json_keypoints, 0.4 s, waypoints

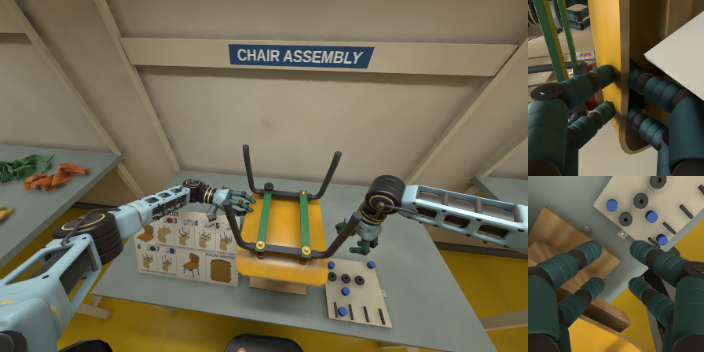R 410 -240 979, -1 0 -100, -80 -61 1, 22, tips 19 -19 131, 19 19 131, -19 19 131, -19 -19 131. L 512 88 979, -11 -98 -17, 10 16 -98, 1, tips 18 10 130, 19 -7 130, -19 -7 131, -19 11 130. Base. Camera 137 7 1501, 72 6 -70, 8 -100 0
{"right": {"points": [410.9, -240.1, 1098.9, 426.9, -227.5, 978.7, 393.3, -253.1, 979.0], "thumb": [18.7, -19.2, 130.8], "index": [18.6, 19.2, 130.9], "middle": [-18.6, 19.3, 130.7], "ring": [-18.6, -19.0, 131.1]}, "left": {"points": [524.6, 205.5, 999.2, 512.7, 89.7, 968.5, 510.6, 86.3, 988.9], "thumb": [18.2, 10.0, 129.7], "index": [18.6, -7.0, 130.2], "middle": [-18.6, -6.6, 130.5], "ring": [-18.6, 10.7, 129.9]}, "base": [0.0, 0.0, 0.000]}

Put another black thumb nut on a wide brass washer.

{"right": {"points": [382.3, -244.2, 948.5, 388.7, -223.7, 828.6, 375.8, -263.9, 828.5], "thumb": [18.3, -19.4, 131.0], "index": [18.6, 19.6, 130.7], "middle": [-18.6, 19.2, 130.7], "ring": [-18.6, -18.9, 131.2]}, "left": {"points": [524.5, 205.1, 1000.8, 512.6, 89.5, 969.2, 510.5, 86.1, 988.8], "thumb": [18.0, -16.1, 112.6], "index": [19.6, 25.0, 109.3], "middle": [-18.6, 26.4, 107.5], "ring": [-17.6, -30.2, 92.9]}, "base": [0.1, -0.1, 0.000]}
